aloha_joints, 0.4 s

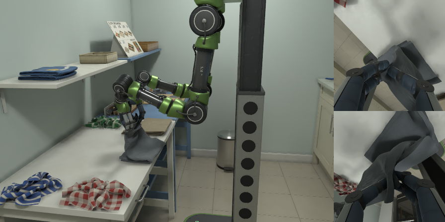R joints -21 3 108 35 -74 160, 453 41 981, -17 31 -94, -66 -74 -12, 0, tips 0 -5 141, 12 12 145, -12 11 145. L joints 1 0 116 28 -95 144, 456 180 981, -17 0 -99, 70 -71 -12, 0, tips 0 5 141, 12 -9 145, -12 -5 143. Torso joints 728. Base. Camera -10 1448 1451, 20 -94 -28, -98 -20 -3
[0.025, 0.000, 2.022, 0.483, -1.653, 2.508, 0.00, 0.000, 0.005, 0.141, 0.012, -0.009, 0.145, -0.012, -0.005, 0.143, -0.370, 0.045, 1.883, 0.617, -1.290, 2.799, 0.00, 0.000, -0.005, 0.141, 0.012, 0.012, 0.145, -0.012, 0.011, 0.145, 0.728, 0.000, 0.000, 0.000]

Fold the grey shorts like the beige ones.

[0.031, -0.124, 2.270, 0.488, -1.679, 2.518, 0.00, 0.000, -0.010, 0.133, 0.012, 0.008, 0.137, -0.012, 0.006, 0.138, -0.406, -0.084, 2.122, 0.608, -1.261, 2.826, 0.00, 0.000, 0.012, 0.132, 0.012, -0.005, 0.137, -0.012, -0.005, 0.138, 0.728, 0.000, 0.000, 0.000]
